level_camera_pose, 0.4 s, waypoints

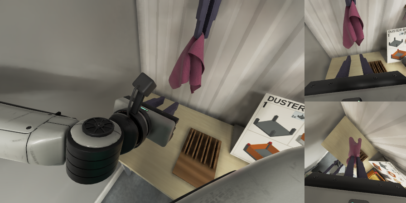R 138 115 378, 0 100 0, 99 0 10, 10. L 49 277 259, 47 48 74, 85 -1 -53, 36. Base. Head -22 46. Camera 581, 0 72 69, 100 0 0
R535529345500600500599500510010 L512569315547548574585499447036 B500500500 E500500

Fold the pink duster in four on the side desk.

R535529345500600500600500505008 L512569315547547575584500446036 E499500
